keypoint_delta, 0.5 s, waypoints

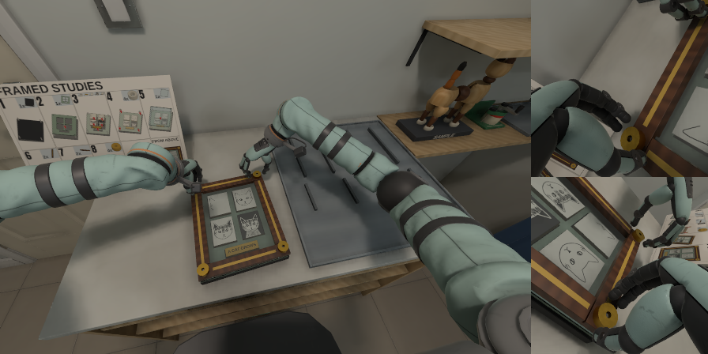R -14 453 400, 1 100 0, -98 1 -19, 32, tips 13 17 104, 20 62 106, 5 62 105. L -185 452 347, 0 100 0, -7 0 -100, 32, tips 13 -17 104, 20 -62 106, 6 -61 105. Base. Head -12 42. Camera 512, 2 76 64, 100 -3 0

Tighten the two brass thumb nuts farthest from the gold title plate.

R501503498490500498511500502t500505500i500493500m500495500 L500504499499500509499500489t499495500i500507500m500505500 B500500500
